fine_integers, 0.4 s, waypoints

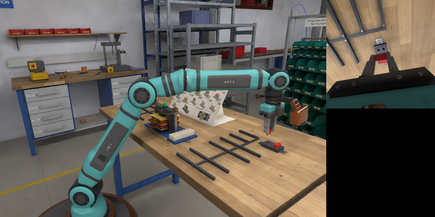R 615 -671 82, 0 1 -100, 97 -25 0, 31. Base. Camera -372 -957 495, 69 65 -31, 67 -74 -3
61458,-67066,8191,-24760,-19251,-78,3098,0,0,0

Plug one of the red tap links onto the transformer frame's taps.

54998,-53566,11147,-24789,-19275,-65,0,0,-12,-1
